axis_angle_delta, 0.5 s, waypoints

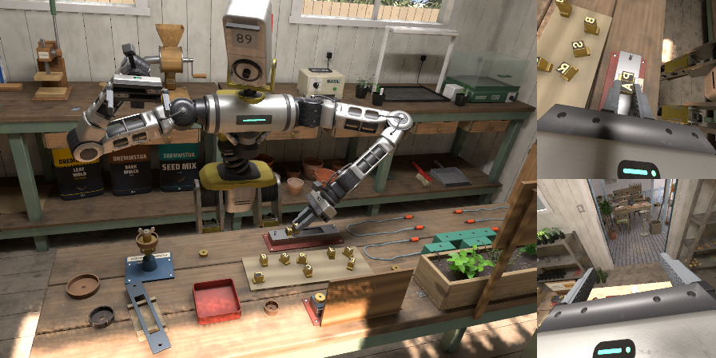R 367 -346 1296, 98 2 -21, 4 -100 8, 110. L 315 113 884, 0 -70 -72, -100 1 0, 21. Base. Camera 1263 -335 1616, -83 29 -48, 28 96 9

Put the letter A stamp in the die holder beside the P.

right position: 0.1 0.1 0.0
left position: 0.0 -0.2 -1.0; gripper: 1.2
base: 0.0 0.0 0.0
